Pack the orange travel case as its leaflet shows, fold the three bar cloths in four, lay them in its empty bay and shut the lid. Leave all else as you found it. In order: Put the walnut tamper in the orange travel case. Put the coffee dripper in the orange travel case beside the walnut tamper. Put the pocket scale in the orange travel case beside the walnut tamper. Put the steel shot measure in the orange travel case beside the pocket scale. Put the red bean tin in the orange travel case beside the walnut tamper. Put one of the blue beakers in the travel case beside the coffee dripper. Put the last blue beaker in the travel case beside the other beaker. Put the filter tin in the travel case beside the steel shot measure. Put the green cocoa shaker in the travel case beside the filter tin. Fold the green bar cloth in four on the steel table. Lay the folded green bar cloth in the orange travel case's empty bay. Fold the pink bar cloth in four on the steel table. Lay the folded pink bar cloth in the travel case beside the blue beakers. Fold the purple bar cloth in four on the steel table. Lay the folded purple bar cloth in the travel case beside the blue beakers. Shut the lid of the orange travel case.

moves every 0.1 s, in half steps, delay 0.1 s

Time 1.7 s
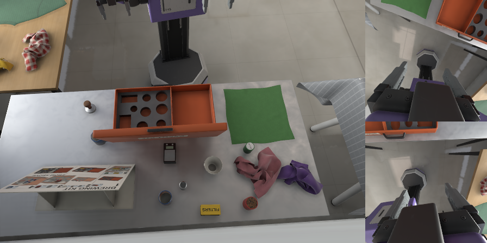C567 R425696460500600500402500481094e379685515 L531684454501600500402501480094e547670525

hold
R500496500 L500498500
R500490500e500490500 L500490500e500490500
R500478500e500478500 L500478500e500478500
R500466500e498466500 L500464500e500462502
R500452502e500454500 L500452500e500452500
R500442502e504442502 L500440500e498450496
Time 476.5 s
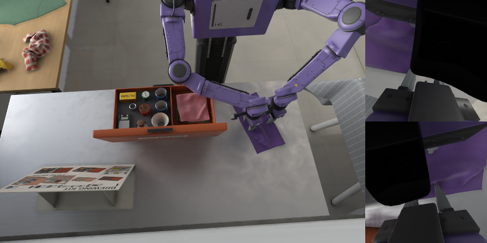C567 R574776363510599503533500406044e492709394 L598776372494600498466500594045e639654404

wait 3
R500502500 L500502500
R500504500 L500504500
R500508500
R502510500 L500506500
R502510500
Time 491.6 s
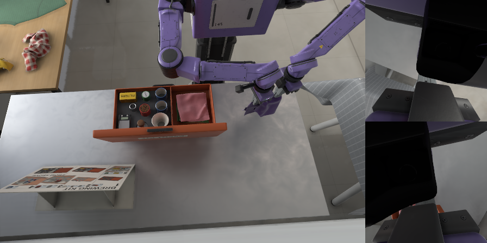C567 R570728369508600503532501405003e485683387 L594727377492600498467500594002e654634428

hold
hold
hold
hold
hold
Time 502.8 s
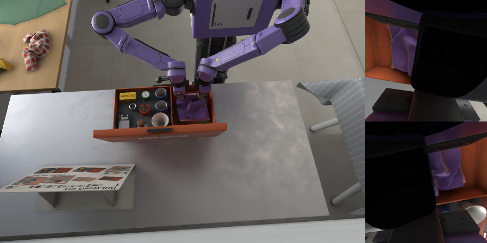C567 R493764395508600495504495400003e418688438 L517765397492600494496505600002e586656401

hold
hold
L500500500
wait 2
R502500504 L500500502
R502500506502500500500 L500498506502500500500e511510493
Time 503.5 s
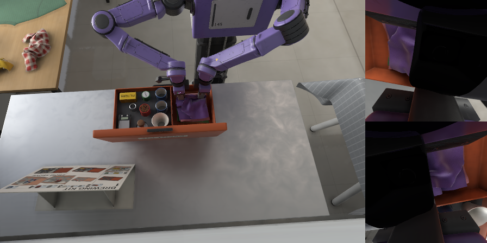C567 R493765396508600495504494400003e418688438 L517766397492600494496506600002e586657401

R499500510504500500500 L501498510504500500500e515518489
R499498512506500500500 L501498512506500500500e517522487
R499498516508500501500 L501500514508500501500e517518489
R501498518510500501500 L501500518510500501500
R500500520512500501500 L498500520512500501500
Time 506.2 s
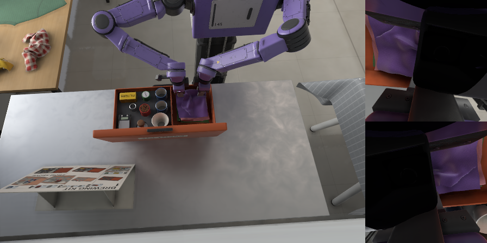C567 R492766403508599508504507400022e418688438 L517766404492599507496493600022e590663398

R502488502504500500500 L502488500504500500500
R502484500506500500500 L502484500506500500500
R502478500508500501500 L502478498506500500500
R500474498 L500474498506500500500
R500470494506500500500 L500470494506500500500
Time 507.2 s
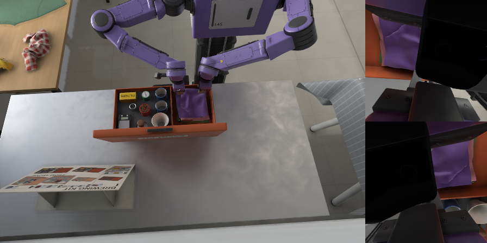C567 R492756401507599513504512401022e418685437 L517756402491599512496488599022e595659397

R499476486 L503476486
R499480484500500498500 L503480486500500500510
R500486480498502494500 L501484482498500502500
R498494476499502490500 L498486478496500506500
R496500470497502484500 L496490472495500510500
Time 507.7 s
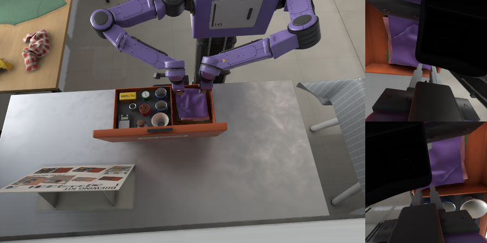C567 R492752397510599513504512401022e418685437 L518752399490599511496488599022e597658397

R497504464496500480500 L495492465493500514500
R496508454494502473500 L493492457491500515500
R496510448492502469500 L494492453489498517500e529506494
R494510443490502467500 L492492449489498519500
R492508441490502467500 L492492451489498517500
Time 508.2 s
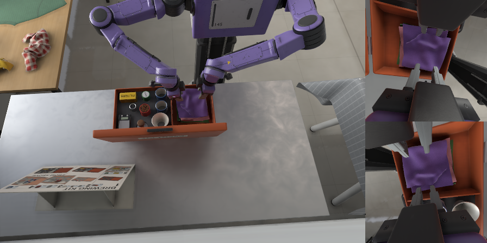C567 R491754388528596509505508400022e417684440 L516750390480598505496494600032e602659396

R492508441490502467500 L493492455489500515500
R494508445490502469500 L495492463491500513500
R494506451492502471500 L496494472493500512500
R495504460494502477500 L497496482
R496502468495502482500
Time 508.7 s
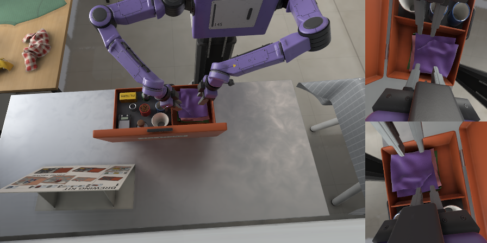C567 R490755377548588504505502400022e417684440 L515749383471596499496500600032e606660396

R498502480495502488500
hold
hold
R500500500
hold
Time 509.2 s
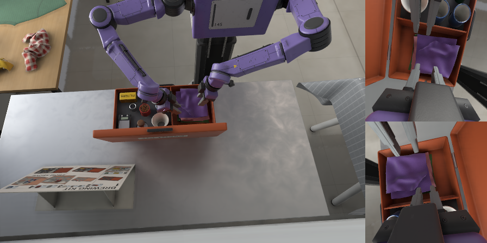C567 R490755375552585502504499400022e417684441 L515749383471596499496500600032e606660396

hold
R494498502500500500507 L498502500500502500497
R486494503502500500514 L496504500498506498500
R474488504 L492508501498512494500
R462484505500500500507 L490510501499518492500
R449480506 L486512501499522490500
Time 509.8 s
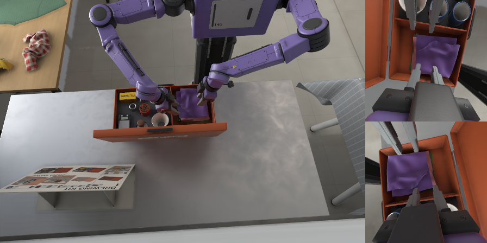C567 R486754375552585502504500400043e416683443 L514750382473596500502501600029e604661396

R439478507500500500507 L482514501497526488496
R435474509 L482516499497530488500
R435474509 L480518500497532488500e460530501
R441476508 L482518499497532488500e462532501
R449480506 L480518498497530488500e458528505
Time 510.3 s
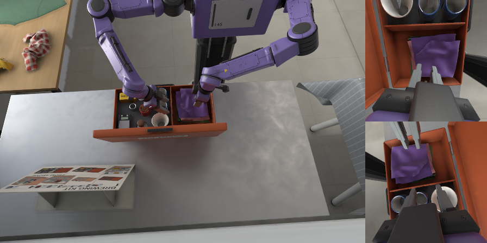C567 R474749376552585502504500400050e414679450 L510753382482598503522501597025e596666395

R460484505 L480518498497530488500e457526507
R470488504 L480522500495532488500e453528508
R482492503 L480522500495532490500e457528509
L480524500495532490500e459528511
L478524498495532492500e457526513
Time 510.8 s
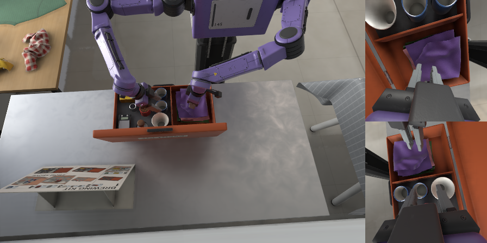C567 R468747377552585502504500400050e414678453 L506758382491600504544501590025e588672397

L478526498495532492500e459532513
R500500500 L476526496493532491500
L478526498493532491500
L480524498494530494500e469540514
Re500502502 L482520499494526496500e479548508
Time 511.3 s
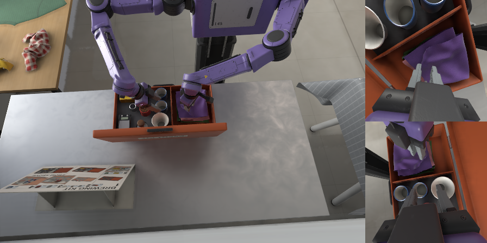C567 R467747377552585502504500400050e414677453 L502763381498600501563500578025e579678400

L486516499496520496500e487552509
L490510497496514496500e491546509
L496508498e498534506
hold
L500502500
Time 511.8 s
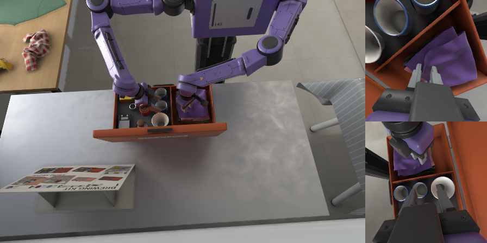C567 R467747377552585502504500400050e414678453 L499765381500600500571500571025e578687401

hold
hold
Le504508500
Le508524501
Le512542503
Le512556507
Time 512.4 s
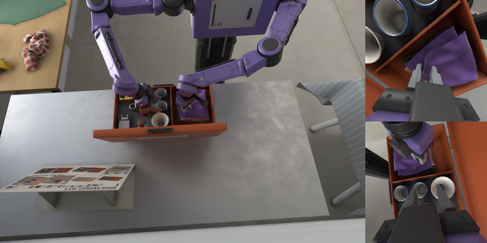C567 R467747377552585502504500400050e414678453 L499765381500600500571500571025e578690401

L502502498e509552509
L502506498e505540508
L502510500e504524506
L502514500
L502514500
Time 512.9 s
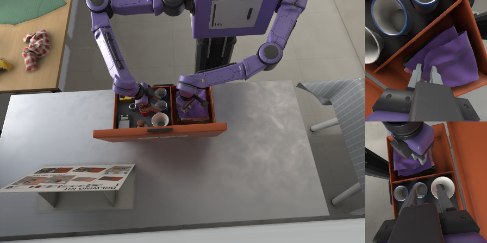C567 R467747377552585502504500400050e414678453 L499766381500600500571500571025e580698403

L502516500
L500516502
L500514502
L500512500
L500510500500500500497
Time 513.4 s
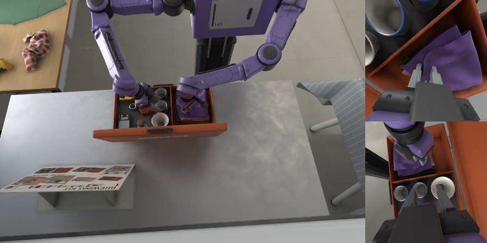C567 R467747377552585502504500400050e414678453 L499769381500600500571500571025e579699403

L500506500500500500509
hold
L502500500500500500497
L502500500500500500490
hold
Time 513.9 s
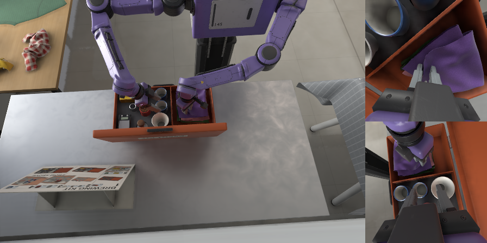C567 R467747377552585502504500400050e414678453 L500770381500600500571500571015e579699404

L500500500500500500510
hold
hold
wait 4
L500504500
L500506500500500500494
